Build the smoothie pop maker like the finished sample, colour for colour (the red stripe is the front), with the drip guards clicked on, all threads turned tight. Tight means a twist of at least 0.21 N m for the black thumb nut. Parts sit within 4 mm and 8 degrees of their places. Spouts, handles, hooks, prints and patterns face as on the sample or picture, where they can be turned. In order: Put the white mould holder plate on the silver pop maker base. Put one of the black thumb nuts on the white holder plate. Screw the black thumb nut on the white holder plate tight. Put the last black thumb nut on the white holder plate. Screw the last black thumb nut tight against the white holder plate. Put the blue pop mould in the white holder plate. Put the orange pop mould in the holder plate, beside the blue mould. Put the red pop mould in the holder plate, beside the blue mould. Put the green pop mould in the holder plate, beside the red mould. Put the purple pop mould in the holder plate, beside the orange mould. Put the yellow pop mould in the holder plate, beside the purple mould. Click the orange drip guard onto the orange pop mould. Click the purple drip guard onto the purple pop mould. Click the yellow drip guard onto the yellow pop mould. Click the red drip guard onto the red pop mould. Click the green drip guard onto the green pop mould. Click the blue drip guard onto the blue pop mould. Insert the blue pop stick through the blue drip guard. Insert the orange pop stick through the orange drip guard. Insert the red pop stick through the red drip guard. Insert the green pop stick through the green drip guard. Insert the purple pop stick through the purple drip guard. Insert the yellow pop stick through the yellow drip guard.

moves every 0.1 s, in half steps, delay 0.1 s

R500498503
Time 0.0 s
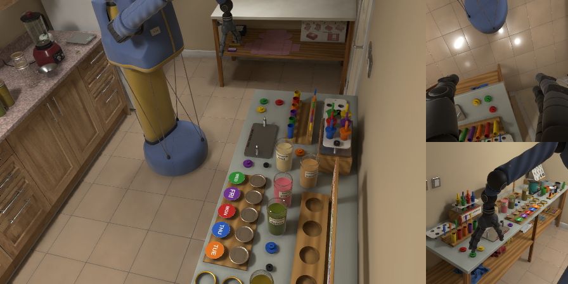C543 R495775761500600500561500579152t500408677i515590678m485590678e429647683

B501499500
B505498501
B511496502
B517493502
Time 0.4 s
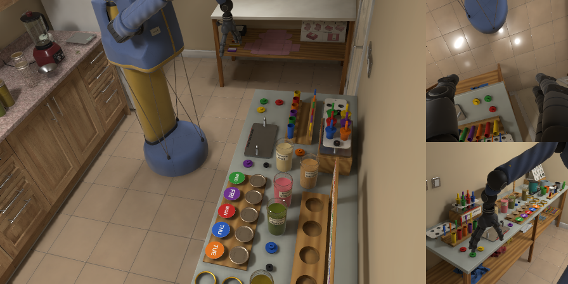C543 R496774760501600500561500580152t500408677i515590678m485590678e430647681

B522491503
B527489504
B531487505
B535486505
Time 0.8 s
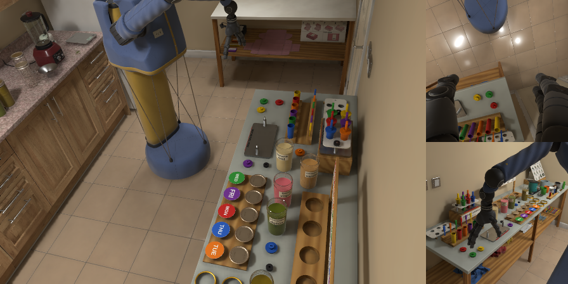C543 R504775749500600500559500580152t500408677i515590678m485590678e438647671

B540484506
B544482507
B546481507
B549480507
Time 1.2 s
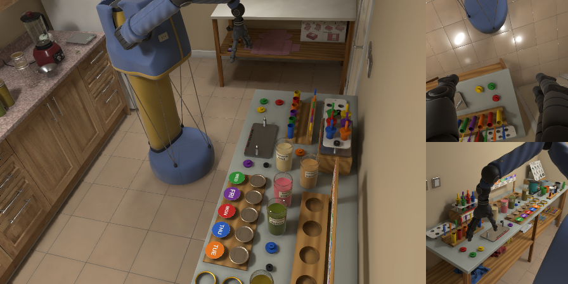C543 R516775734500600500558500581152t500408677i515590678m485590678e450647656

B552479508
B553479508
B554479508
B554478508
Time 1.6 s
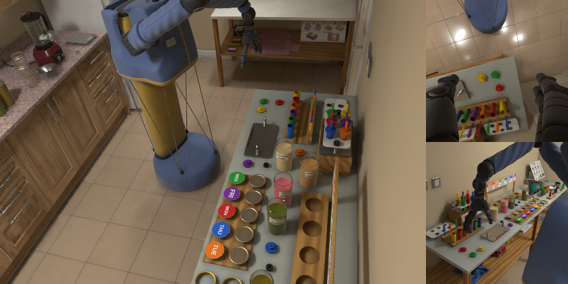C543 R528775720500600500556500583152t500408677i515590678m485590678e466647638

B554478508
B553479508
B551479508
B549480507
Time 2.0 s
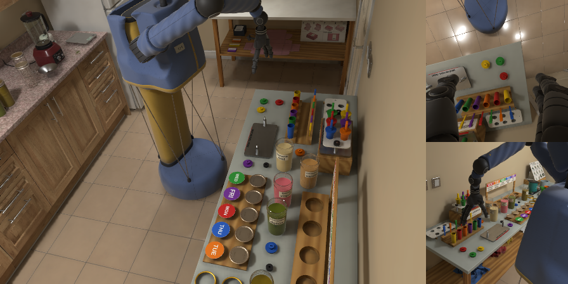C543 R544775701500600500554500584152t500408677i515590678m485590678e483647620

B547481507
B544482506
B540483506
B537485506
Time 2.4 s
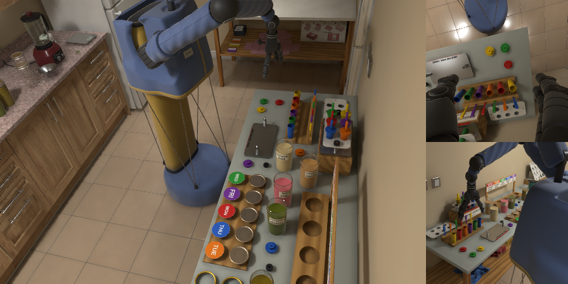C543 R555775689500600500553500585152t500408677i515590678m485590678e496647605

B533487505
B528489504
B522491503
B517493503
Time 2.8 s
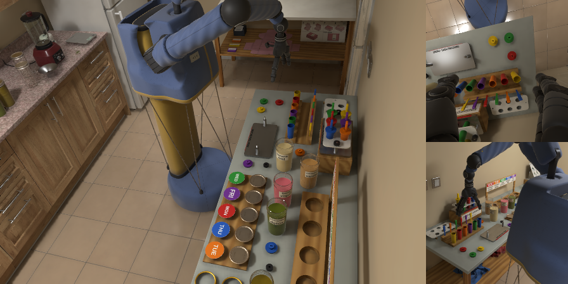C543 R564775679500600500551500586152t500408677i515590678m485590678e506647595

B512495502
B507497501
hold
hold
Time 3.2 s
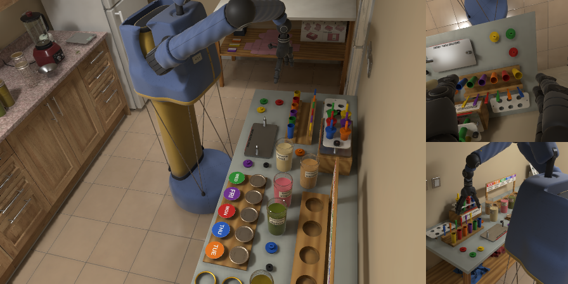C543 R566775678500600500551500586152t500408677i515590678m485590678e509647593

hold
R507502500500496500500t500505500i500495500m500495500
R516506499500492500500
R528512498500482500500
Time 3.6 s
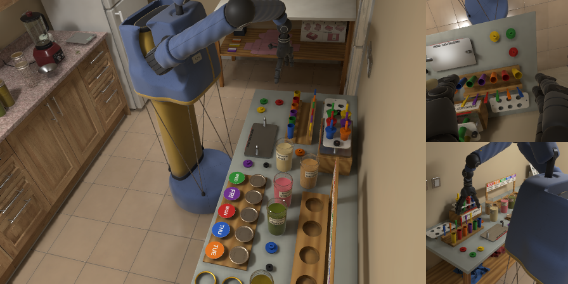C543 R567775677500600500549500587151t500412677i515586679m485586679e509648593

R538518496500474500500i500501500m500501500
R547522495500468500500t500509503i500493502m500493502
R552522494499464498500t500502500i500498500m500498500e520510523
R553522493499462498500t500510503i500491502m500491502e520508525
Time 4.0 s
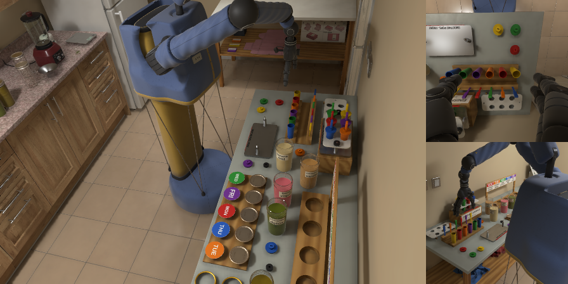C543 R577780676500600500528500596141t500418678i515582679m485582679e513650597

R552524494499462498500t500497498i500501498m500501498e520510525
R552524491500464500500t500508501i500494501m500494501e521512524
R553524493502462499500t500495498i500503499m500503499e521514524
R553524493501462497500i500503499m500503499
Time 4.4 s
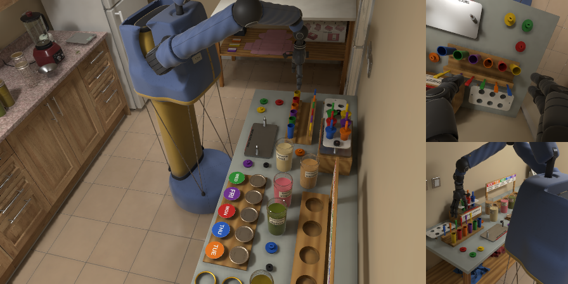C543 R590786673499600501496499600137t500420678i515579679m485579679e517652602

R553524493499464498500
R553522493499464498500
R553524493499462498500
R553524493501462497500i500501500m500501500
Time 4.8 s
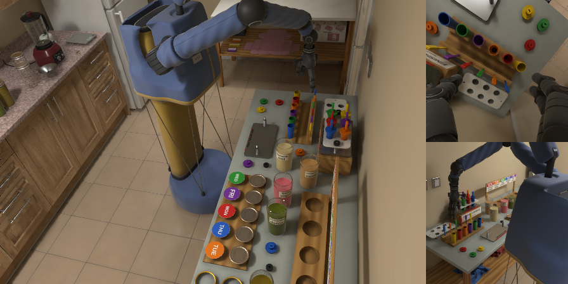C543 R600791672499600500472499596144t500416677i515582678m485582678e522655609

R553524493501464497500e522516536
R552524491499464498500
R553522493499462498500
R553522493499462498500e530542519
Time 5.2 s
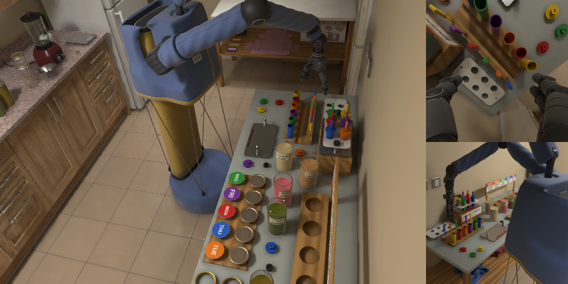C543 R613797669499600500444499583146t500415677i515583678m485583678e526658617

R553524493501462497500e534560504
R552526491501464497500e533568499
R552524491499464498500e532568505
R552524491499462498500e533570509
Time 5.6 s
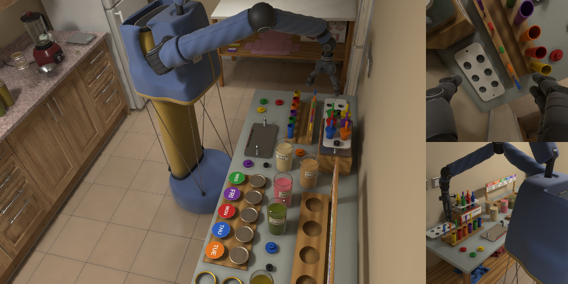C543 R625803667499600501423499564145t500415677i515583678m485583678e533670618

R552524494499462498500e531562520
R552524494499462498500e530562526
R552522494499462498500e529564529
R549522493499466498500e526562528
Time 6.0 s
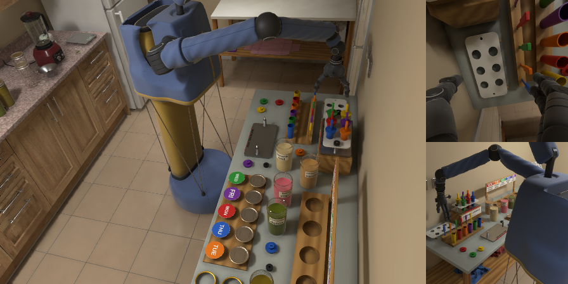C543 R635808665499600501410499543145t500415677i515583678m485583678e539682622

R542520494499470498500e523556530
R531512496499480498500e517544525
R519508499499488498500e512534518
R509500499e507520510
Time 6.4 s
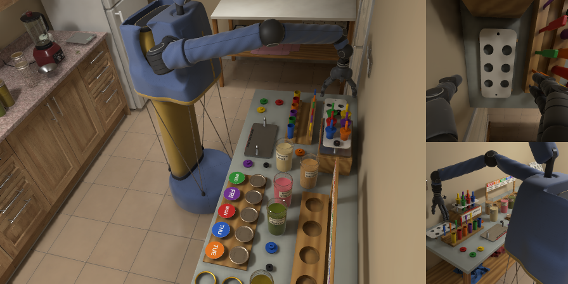C543 R642811664499600500404499528145t500415677i515583678m485583678e542691627

hold
hold
hold
hold
hold
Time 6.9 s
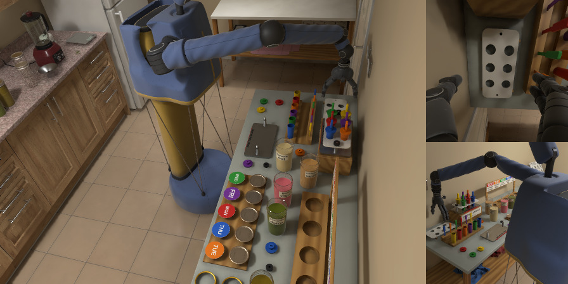C543 R642811664500600500404500528145t500415677i515583678m485583678e542691627

hold
hold
hold
R496496501
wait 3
R497508502
R495520503
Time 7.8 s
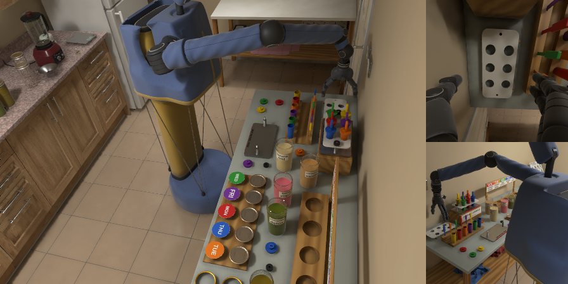C543 R642812664500600500404500528145t500415677i515583678m485583678e542691626

R493542504
R492562503500498500500e513566494
R492584503e513582491
R492596503
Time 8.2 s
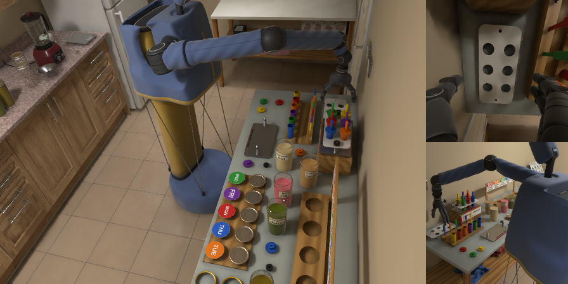C543 R641825665499600500404499527145t500415677i515583678m485583678e544702625

R491590504
R492574506e508566504
R495550503e506558501
R496528501e503546501
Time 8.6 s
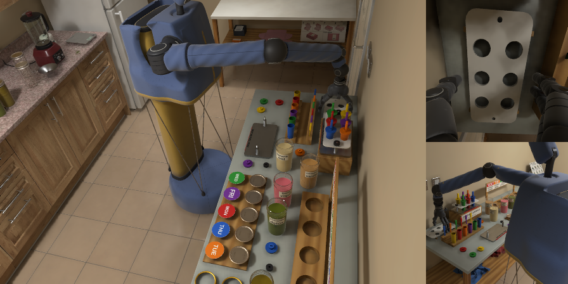C543 R640842665499600500404499527145t500415677i515583678m485583678e545715625

R497510499
hold
R498498501
hold
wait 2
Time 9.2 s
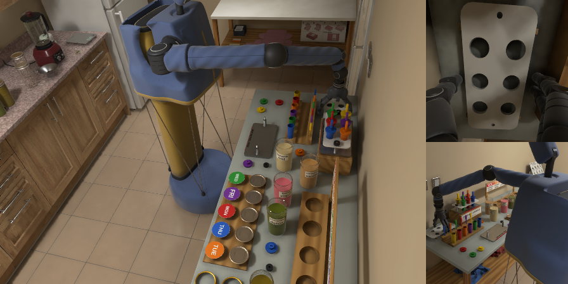C543 R640843665500600500404500527145t500415677i515583678m485583678e545717624

Rt500509500i500492500m500492500
Rt500512500i500488500m500488500
Rt500511500i500488500m500488500
Rt500507500i500489500m500489500
Rt500492500i500488500m500488500
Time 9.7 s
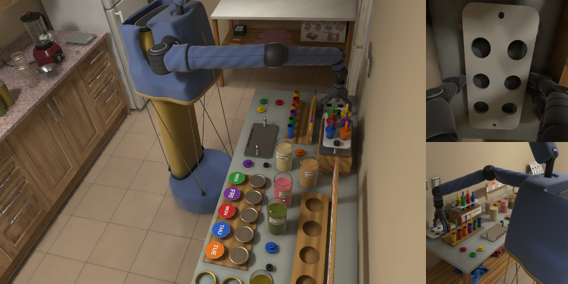C543 R640843665500600500404500527122t500426677i515571678m485571678e545717624

Rt500498501i500498500m500498500
Rt500512503i500493502m500493502
Rt500528503i500490502m500490502
R498492501t500527502i500483501m500487501
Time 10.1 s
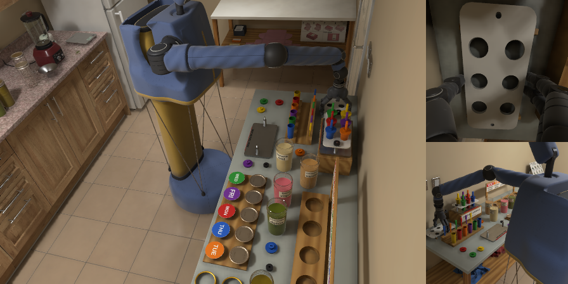C543 R640843665500600500404500527120t500426678i515568679m485568679e545717624

R498482501t500528500i500476500m500480500
R498464501i500475500m500478500
R497440499
R498416501m500480500
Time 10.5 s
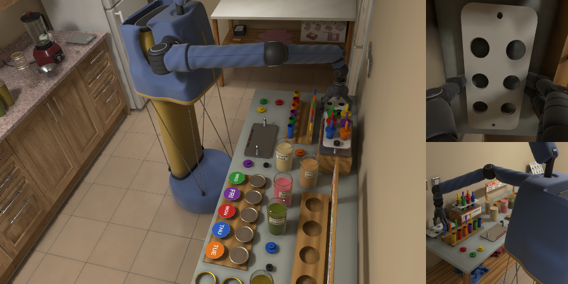C543 R640834665500600500404500527119t500426677i515567679m485567678e545712623

R498396501
R491390501
R483388500
R465396495
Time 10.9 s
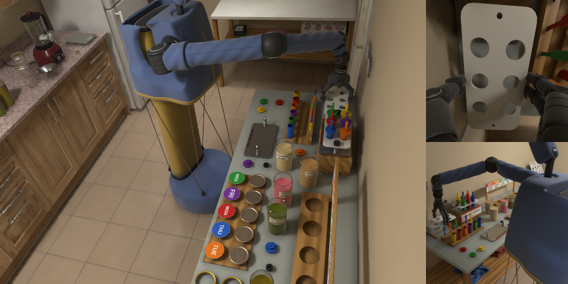C543 R638812665500600500404500527119t500426677i515567679m485567678e542698619

R443404491e469430451
R422426485e461432435
R406448482e456432431
R394470483e452444426
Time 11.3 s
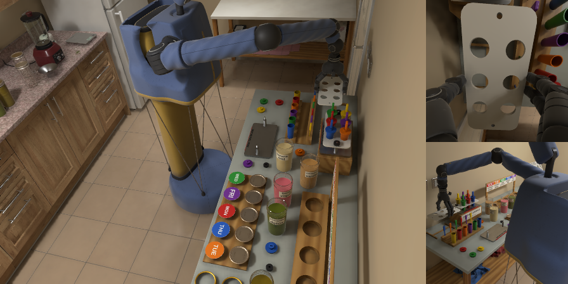C543 R621798661501600499404501527119t500426677i515567679m485567678e533682606

R388488484e453466421
R387500483e455486419
R388502482e456490424
R387504480
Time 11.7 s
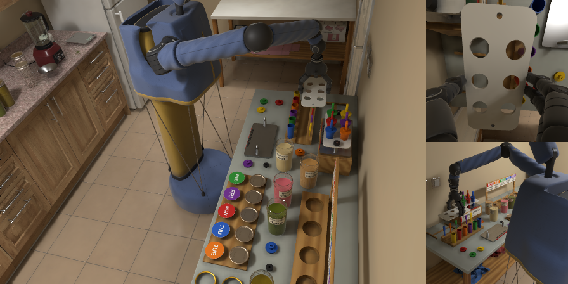C543 R600798658501600500404501527119t500426677i515567679m485567678e523675588

R389504479
R391506475
R390504470502498503500
R393504464e444496432
